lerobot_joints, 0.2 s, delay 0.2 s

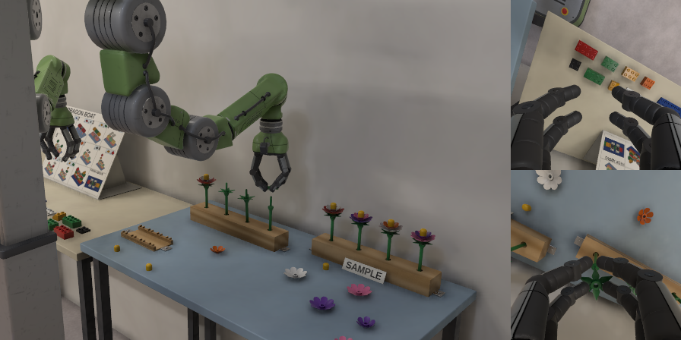R joints -1 5 44 60 126 140 11, 548 -190 960, 0 0 -100, -44 90 0, 4, tips 18 -11 145, 18 9 145, -18 16 146, -18 -17 146. L joints 44 -34 78 65 126 140 15, 333 441 976, 0 0 -100, -38 93 0, 36, tips 18 26 147, 18 -26 147, -18 -25 147, -18 26 147. Torso joints 814. Base. Camera -650 -1084 1453, 75 59 -29, 62 -78 1
{"right_j1.pos": -0.9, "right_j2.pos": 5.3, "right_j3.pos": 43.7, "right_j4.pos": 59.6, "right_j5.pos": 126.4, "right_j6.pos": 139.7, "right_j7.pos": 11.2, "right_grip.pos": 3, "right_thumb_x.pos": 18.4, "right_thumb_y.pos": -10.9, "right_thumb_z.pos": 144.9, "right_index_x.pos": 18.4, "right_index_y.pos": 8.7, "right_index_z.pos": 144.7, "right_middle_x.pos": -18.4, "right_middle_y.pos": 15.7, "right_middle_z.pos": 146.5, "right_ring_x.pos": -18.4, "right_ring_y.pos": -16.6, "right_ring_z.pos": 146.3, "left_j1.pos": 44.1, "left_j2.pos": -34.0, "left_j3.pos": 77.8, "left_j4.pos": 64.9, "left_j5.pos": 126.5, "left_j6.pos": 139.5, "left_j7.pos": 14.6, "left_grip.pos": 29, "left_thumb_x.pos": 18.4, "left_thumb_y.pos": 26.2, "left_thumb_z.pos": 146.6, "left_index_x.pos": 18.4, "left_index_y.pos": -26.2, "left_index_z.pos": 146.8, "left_middle_x.pos": -18.4, "left_middle_y.pos": -25.5, "left_middle_z.pos": 146.8, "left_ring_x.pos": -18.4, "left_ring_y.pos": 25.8, "left_ring_z.pos": 146.8, "t1.pos": 813.7, "forward.pos": 0.0, "left.pos": 0.0, "turn_left.pos": 0.0}

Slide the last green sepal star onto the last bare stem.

{"right_j1.pos": -0.9, "right_j2.pos": 6.3, "right_j3.pos": 39.3, "right_j4.pos": 60.5, "right_j5.pos": 130.0, "right_j6.pos": 134.6, "right_j7.pos": 14.8, "right_grip.pos": 3, "right_thumb_x.pos": 18.4, "right_thumb_y.pos": -10.7, "right_thumb_z.pos": 144.9, "right_index_x.pos": 18.4, "right_index_y.pos": 8.4, "right_index_z.pos": 144.7, "right_middle_x.pos": -18.4, "right_middle_y.pos": 9.5, "right_middle_z.pos": 144.4, "right_ring_x.pos": -18.4, "right_ring_y.pos": -10.4, "right_ring_z.pos": 144.2, "left_j1.pos": 44.1, "left_j2.pos": -34.0, "left_j3.pos": 77.8, "left_j4.pos": 65.0, "left_j5.pos": 126.5, "left_j6.pos": 139.5, "left_j7.pos": 14.6, "left_grip.pos": 29, "left_thumb_x.pos": 18.4, "left_thumb_y.pos": 26.1, "left_thumb_z.pos": 147.1, "left_index_x.pos": 18.4, "left_index_y.pos": -26.0, "left_index_z.pos": 146.9, "left_middle_x.pos": -18.4, "left_middle_y.pos": -25.8, "left_middle_z.pos": 146.9, "left_ring_x.pos": -18.4, "left_ring_y.pos": 25.9, "left_ring_z.pos": 146.9, "t1.pos": 813.7, "forward.pos": 0.0, "left.pos": -0.1, "turn_left.pos": 0.0}
